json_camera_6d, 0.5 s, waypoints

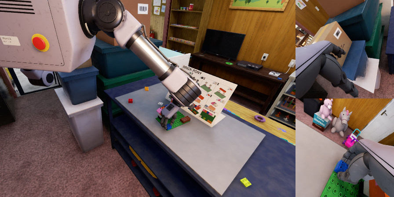R 124 164 882, -6 85 52, -84 24 -49, 29, tips 15 24 124, 22 67 126, 5 67 125, -12 43 56, -28 40 51. L -590 -319 985, -5 84 53, -8 53 -84, 96, tips 15 12 123, 26 -105 124, 5 -106 125, -16 -106 122, -40 -102 103. Base. Camera 642, 5 -84 -53
{"right": {"position": [0.124, 0.164, 0.882], "rotation": [0.537, 0.470, -0.700, -0.841, 0.238, -0.486], "gripper": 0.029, "thumb": [0.015, 0.024, 0.124], "index": [0.022, 0.067, 0.126], "middle": [0.005, 0.067, 0.125], "ring": [-0.012, 0.043, 0.056], "little": [-0.028, 0.040, 0.051]}, "left": {"position": [-0.590, -0.319, 0.985], "rotation": [0.996, 0.087, -0.037, -0.078, 0.530, -0.844], "gripper": 0.096, "thumb": [0.015, 0.012, 0.123], "index": [0.026, -0.105, 0.124], "middle": [0.005, -0.106, 0.125], "ring": [-0.016, -0.106, 0.122], "little": [-0.040, -0.102, 0.103]}, "base": [0.000, 0.000, 0.000]}

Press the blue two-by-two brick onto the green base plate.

{"right": {"position": [0.123, 0.139, 0.869], "rotation": [0.537, 0.470, -0.701, -0.841, 0.238, -0.485], "gripper": 0.046, "thumb": [0.015, 0.014, 0.124], "index": [0.023, 0.077, 0.126], "middle": [0.005, 0.078, 0.125], "ring": [-0.012, 0.042, 0.061], "little": [-0.028, 0.039, 0.055]}, "left": {"position": [-0.590, -0.319, 0.985], "rotation": [0.995, 0.088, -0.036, -0.077, 0.531, -0.844], "gripper": 0.096, "thumb": [0.015, 0.012, 0.123], "index": [0.026, -0.105, 0.124], "middle": [0.005, -0.106, 0.125], "ring": [-0.016, -0.106, 0.122], "little": [-0.040, -0.102, 0.103]}, "base": [0.000, 0.000, 0.000]}
